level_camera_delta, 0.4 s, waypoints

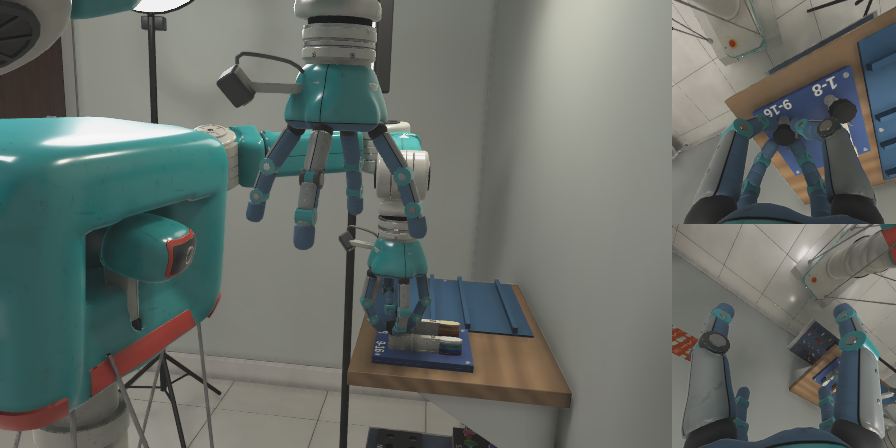R 1 98 484, 0 100 0, 29 0 96, 126, tips 0 -73 123, 72 0 123, 0 72 123, -72 0 123. L 94 309 776, 1 100 0, -16 0 99, 24, tips 0 18 123, 18 0 123, 0 -19 123, -18 0 123. Base. Camera 355, 1 21 98, 100 -3 0

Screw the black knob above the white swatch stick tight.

R500500500500500500500 L500498500499421500506t500503500i503500500m500498500r497500500 B501500500
